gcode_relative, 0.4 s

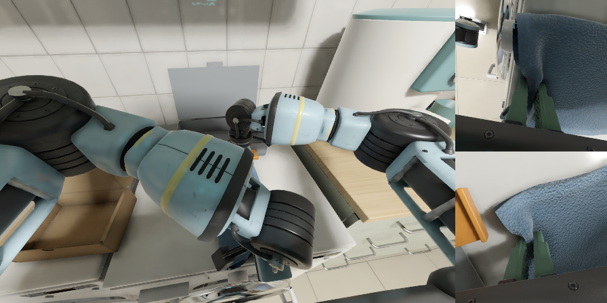R 535 -88 19, -14 0 -99, -99 0 14, 8. L 307 -90 19, 15 0 -99, 99 0 15, 10. Base. Head -7 43. Camera 208 -9 427, 73 -9 -68, -12 -99 0

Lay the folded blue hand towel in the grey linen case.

T1 G91 G1 X-10.0 Y-2.1 Z46.3 A0.3 B1.1 C-1.8 S4.7
T2 G91 G1 X2.2 Y4.3 Z46.0 A0.0 B-0.9 C-1.7 S5.2
